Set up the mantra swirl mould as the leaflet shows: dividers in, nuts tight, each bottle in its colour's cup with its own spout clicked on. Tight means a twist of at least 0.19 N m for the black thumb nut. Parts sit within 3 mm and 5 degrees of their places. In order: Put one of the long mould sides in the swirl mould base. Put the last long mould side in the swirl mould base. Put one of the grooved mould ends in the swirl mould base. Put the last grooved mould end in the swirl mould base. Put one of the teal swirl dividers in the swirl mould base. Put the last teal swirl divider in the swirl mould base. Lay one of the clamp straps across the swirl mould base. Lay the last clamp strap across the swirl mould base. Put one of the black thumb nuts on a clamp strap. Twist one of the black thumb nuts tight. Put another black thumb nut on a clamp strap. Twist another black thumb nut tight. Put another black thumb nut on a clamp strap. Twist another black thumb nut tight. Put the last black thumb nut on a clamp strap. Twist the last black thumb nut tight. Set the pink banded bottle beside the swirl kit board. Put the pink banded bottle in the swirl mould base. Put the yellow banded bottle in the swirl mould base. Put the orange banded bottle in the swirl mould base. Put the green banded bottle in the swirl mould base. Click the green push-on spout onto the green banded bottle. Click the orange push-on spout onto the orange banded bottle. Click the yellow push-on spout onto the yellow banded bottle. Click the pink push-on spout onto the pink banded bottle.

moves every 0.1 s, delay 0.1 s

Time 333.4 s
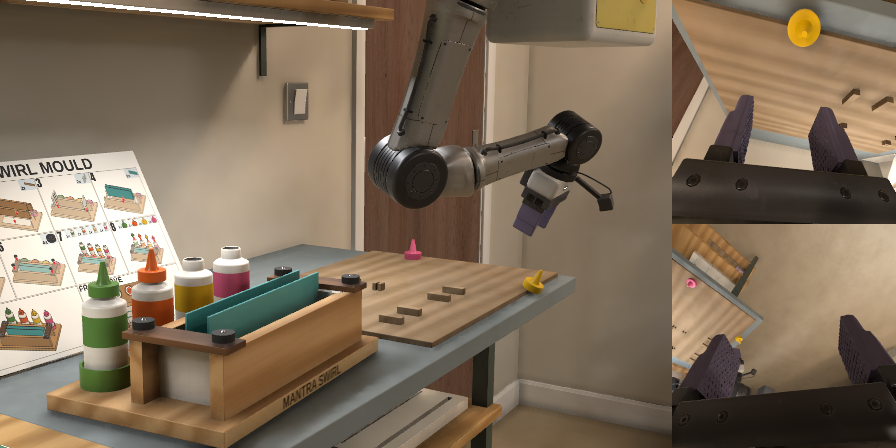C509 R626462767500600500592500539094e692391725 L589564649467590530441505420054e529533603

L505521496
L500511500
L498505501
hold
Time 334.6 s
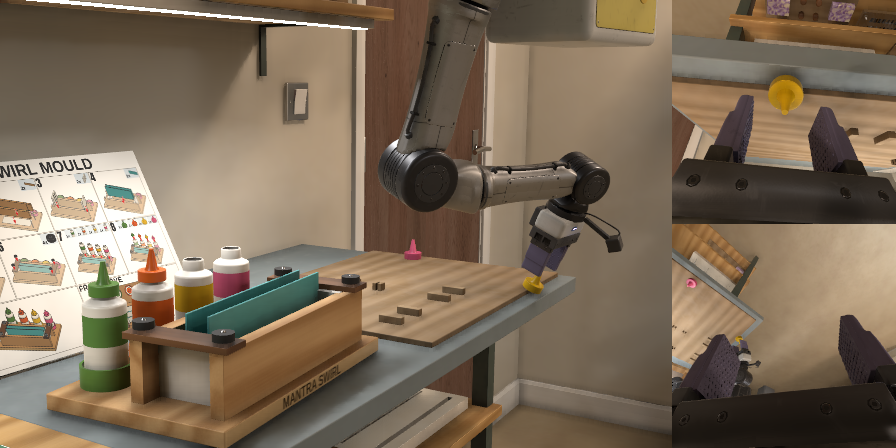C509 R626462767500600500592500539094e692391725 L591583646470592524437500422054e532534601

L495520504
L497510502
hold
hold
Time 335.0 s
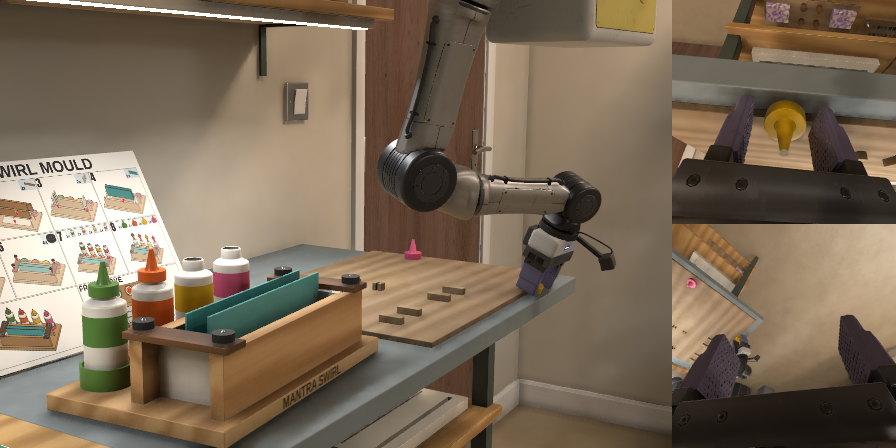C509 R626462767500600500592500539094e692391725 L590590648471593523437500422054e531534600

L500500500500500500473
hold
hold
hold
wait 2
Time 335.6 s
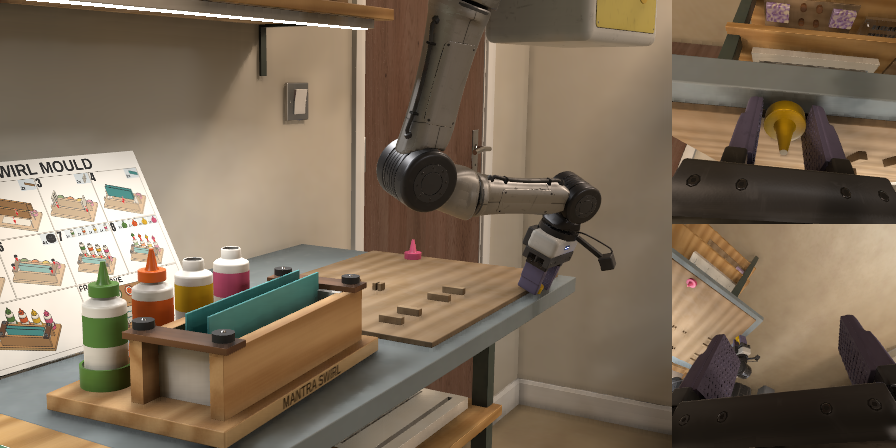C509 R626462767500600500592500539094e692391725 L590591648471593523437500422036e531534600

hold
L500500500500500500491
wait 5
L500495500
L498488501
L488477506500497500500
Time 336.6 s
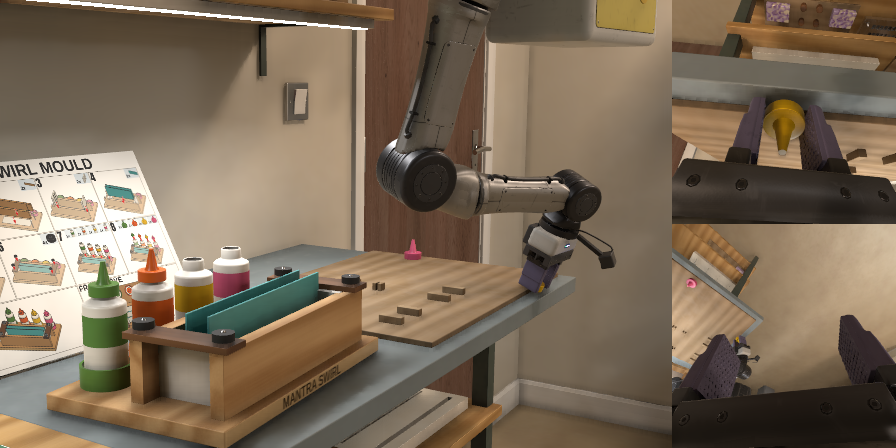C509 R626462767500600500592500539094e692391725 L590589648471593523437500422035e531534600

L475469512501493500500e481495505
L463474519502486500500
L455483523503480500500
L449487524504478500500
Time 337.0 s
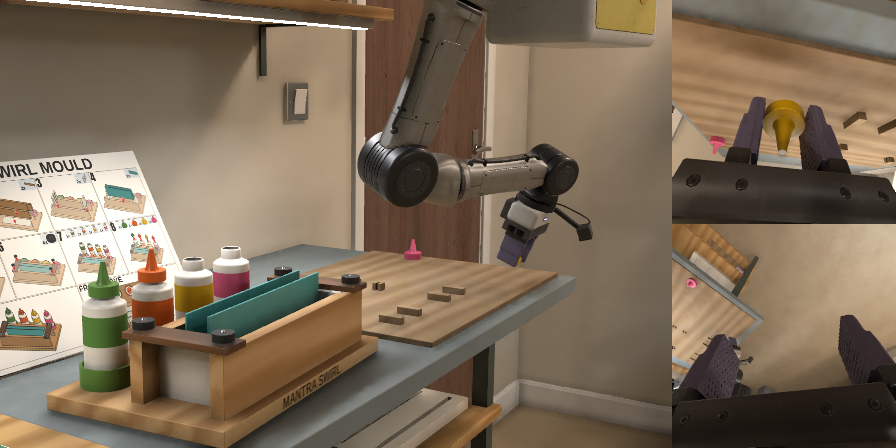C509 R626462767500600500592500539094e692391725 L580579653469593521446502416035e524532601

L444488525504478500500
L441488521504478500500
L439488516504478499500
L441488508504479499500
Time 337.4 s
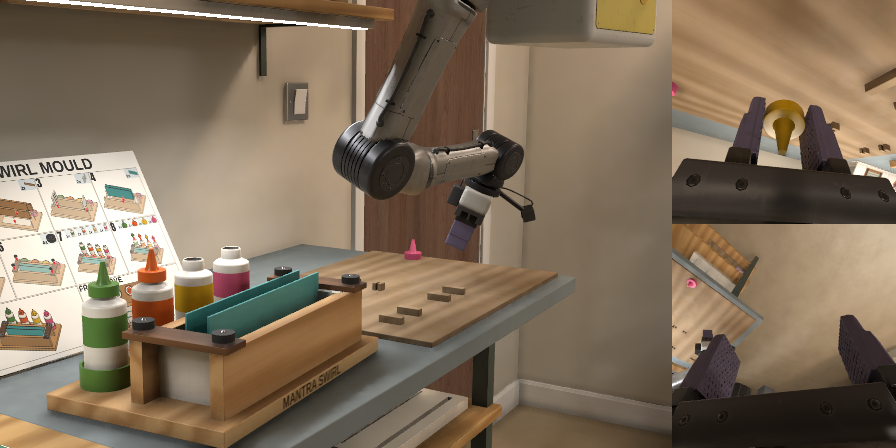C509 R626462767500600500592500539094e692391725 L553573664463592514482508402035e514528599

L442489503505480499500
L441489498505480499500
L439489494504481499500
L439489488504481498500
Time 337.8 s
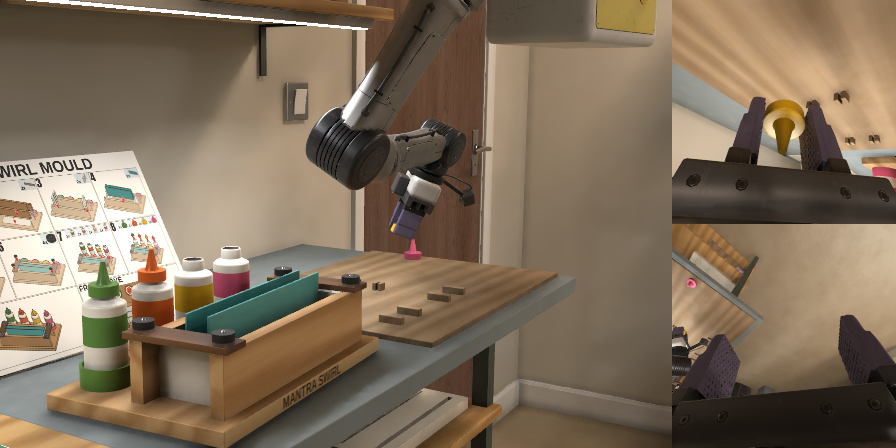C509 R626462767500600500592500539094e692391725 L526567664462592509513515402035e504523591

L441490483504481498500
L443490478505481498500
L445490474505481497500
L449490469504482497500
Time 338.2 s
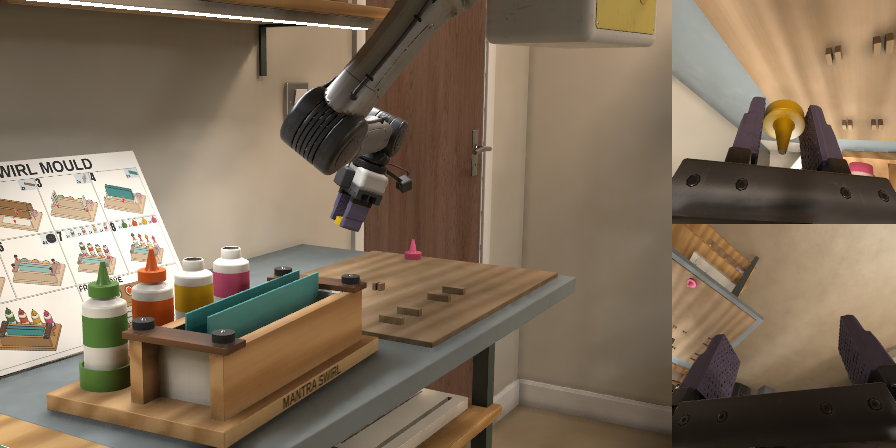C509 R626462767500600500592500539094e692391725 L500563656464593504541520411035e495516578

L453490466504483497500
L455491462504483497500
L456491458504483497500
L459491454504483496500
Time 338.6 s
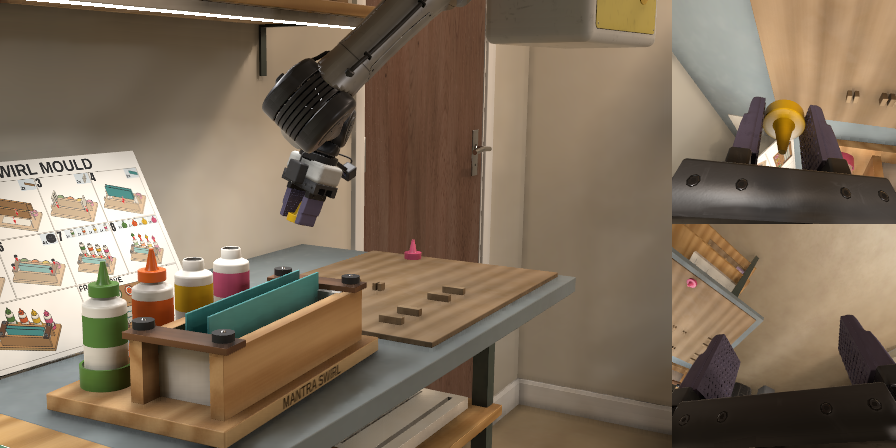C509 R626462767500600500592500539094e692391725 L480559640468595501564523427035e490506561

L462490451504483496500e495464458
L466490448504483495500
L470490446503484495500
L476492444503485494500
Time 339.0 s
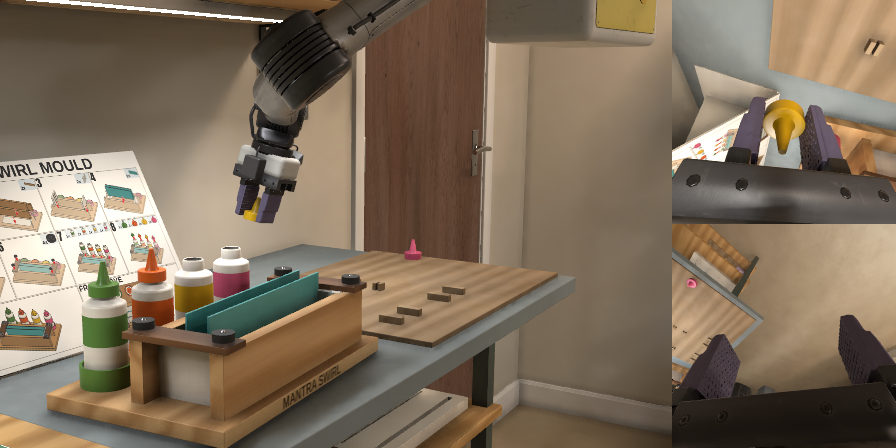C509 R626462767500600500592500539094e692391725 L463554618474597499582521447035e488491543

L480492445503485494500
L484491443503485495500
L488491442503485495500
L491491439502485494500
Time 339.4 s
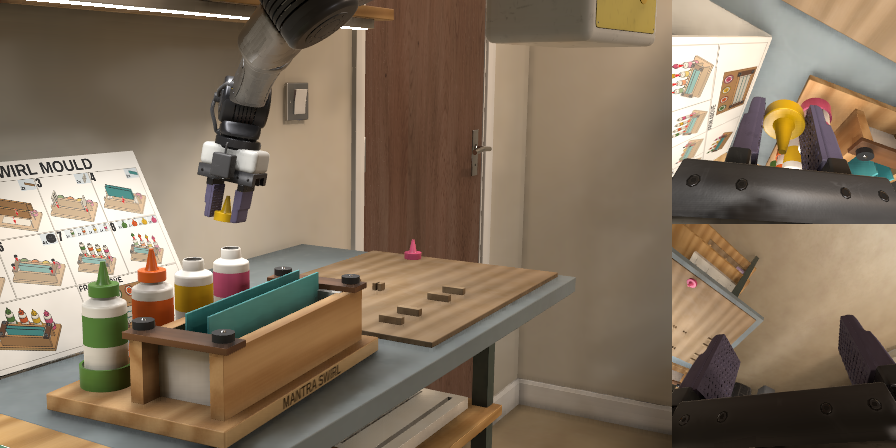C509 R626462767500600500592500539094e692391725 L455551594483599499594516469035e490472527

L493491438502486493500
L495492437502486493500
L496492438502485493500
L496495444501486494500
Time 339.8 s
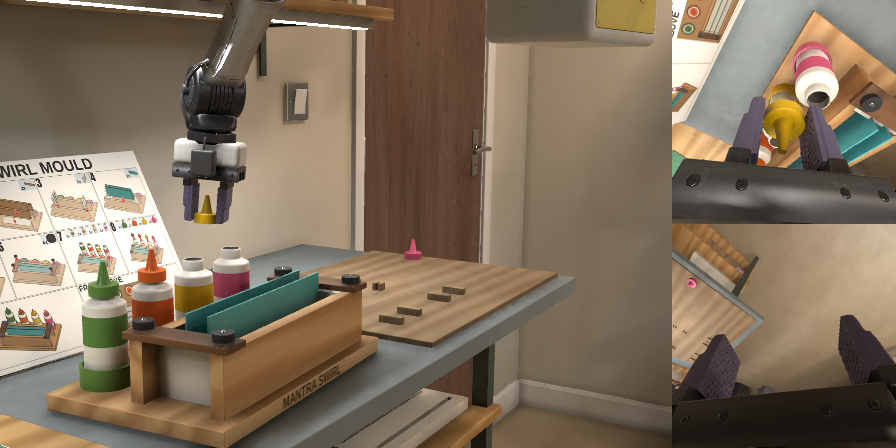C509 R626462767500600500592500539094e692391725 L452547566493600500599507491035e493448519

L496500451501488494500
L498513470500493496500
L500523486
L501521498
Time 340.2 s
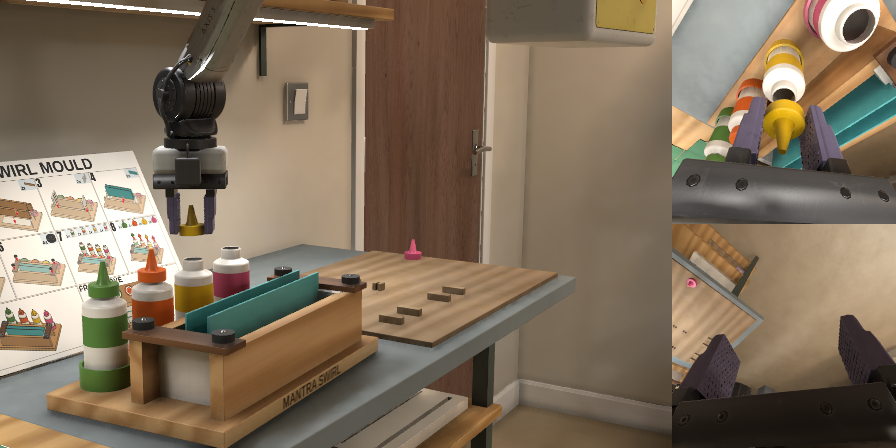C509 R626462767500600500592500539094e692391725 L451550549500600500600500505035e494439518

L500511500
L499504500
hold
hold
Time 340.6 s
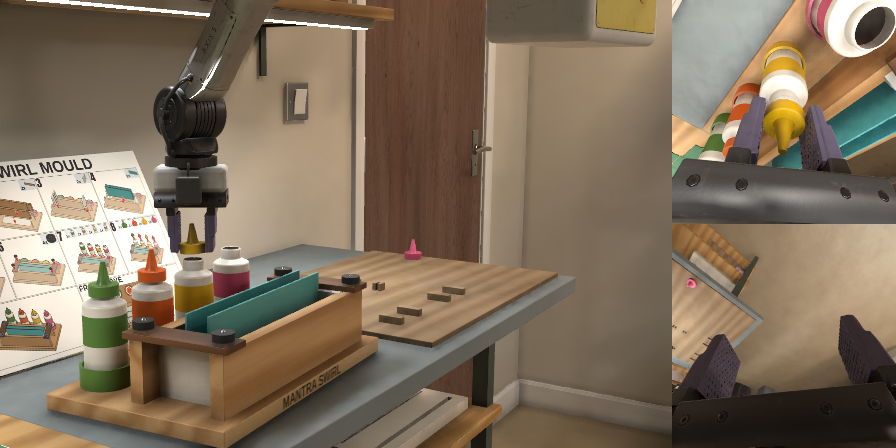C509 R626462767500600500592500539094e692391725 L451554548500600500600500505035e494445518

hold
L501504500504500500500
L500508500506500500500
L500509500504500500500
L500508500
